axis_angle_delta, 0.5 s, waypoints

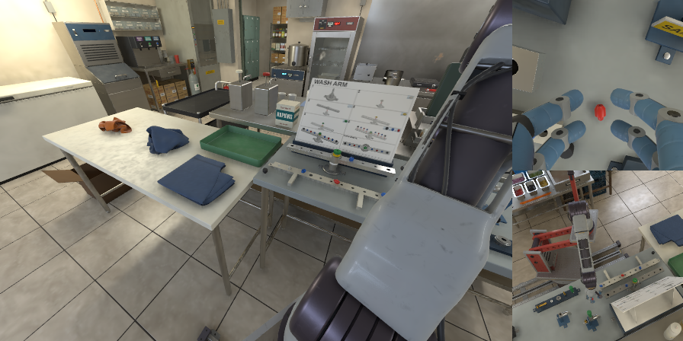R 431 -625 950, 2 -9 -100, -67 -74 5, 27, tips 18 -22 147, 18 21 147, -18 21 146, -18 -21 147. Base. Head -31 37. Camera 289 145 1388, 69 -41 -60, -52 -86 0

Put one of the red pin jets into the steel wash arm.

position: -0.5 -0.1 -5.3; rotation: 0.85 0.29 0.44 5.3; gripper: 2.7; thumb: 0.0 0.1 0.0; index: 0.0 -0.1 0.0; middle: 0.0 0.0 0.0; ring: 0.0 0.1 0.0
base: 0.0 0.0 0.0
